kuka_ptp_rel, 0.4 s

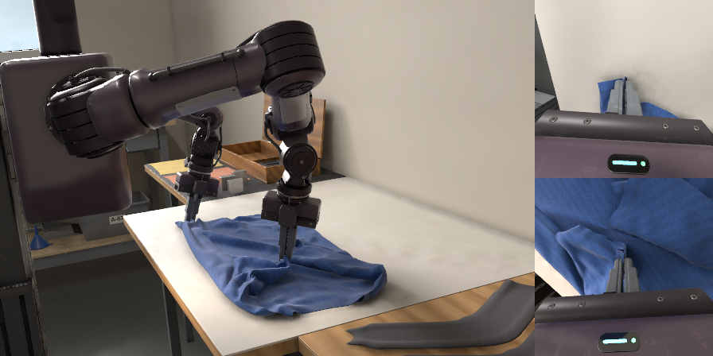R joints 105 25 -120 103 -56 17 -68, 426 -52 874, -12 17 -98, 83 -53 -19, 2. L joints 95 75 -116 96 -85 6 21, 336 439 835, -31 -1 -95, 95 4 -31, 3. Torso joints 710. Base. Camera 10 -1168 1307, 32 92 -22, 94 -34 -8

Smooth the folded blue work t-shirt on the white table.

R: PTP_REL {A1 -4.48, A2 -1.01, A3 0.30, A4 -7.29, A5 1.24, A6 2.24, A7 -0.01}
R: GRIP(0.0)
L: PTP_REL {A1 2.67, A2 -5.53, A3 -5.38, A4 -5.12, A5 -0.56, A6 4.69, A7 -0.79}
L: GRIP(0.0)
SET_base({forward -0.7, left -0.1, turn_left 0.09})
